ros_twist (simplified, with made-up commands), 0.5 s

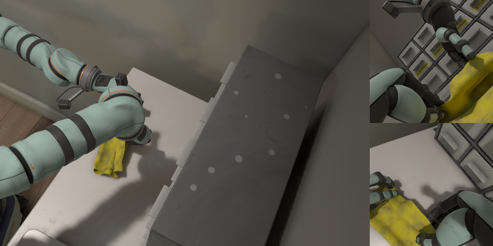R 601 140 56, -50 24 -83, 86 0 -51, 12, tips 13 27 105, 18 51 106, 3 51 105. L 616 222 43, 79 -22 -58, -56 13 -82, 0, tips 12 -30 105, 19 -39 105, 4 -41 105. Camera 668 -277 874, 7 50 -86, 98 11 14

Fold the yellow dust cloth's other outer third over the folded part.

right_twist: {linear: {x: 0.013, y: 0.000, z: -0.006}, angular: {x: -0.01, y: -0.10, z: 0.00}}
right_gripper: {position: 0.000}
right_thumb: {thumb_x: 0.000, thumb_y: 0.014, thumb_z: 0.000}
right_index: {index_x: 0.000, index_y: -0.018, index_z: -0.001}
right_middle: {middle_x: 0.000, middle_y: -0.017, middle_z: 0.000}
left_twist: {linear: {x: 0.000, y: 0.000, z: 0.000}, angular: {x: 0.00, y: 0.00, z: 0.00}}
left_gripper: {position: 0.000}
left_thumb: {thumb_x: 0.000, thumb_y: 0.000, thumb_z: 0.000}
left_index: {index_x: 0.000, index_y: 0.000, index_z: 0.000}
left_middle: {middle_x: 0.000, middle_y: 0.000, middle_z: 0.000}
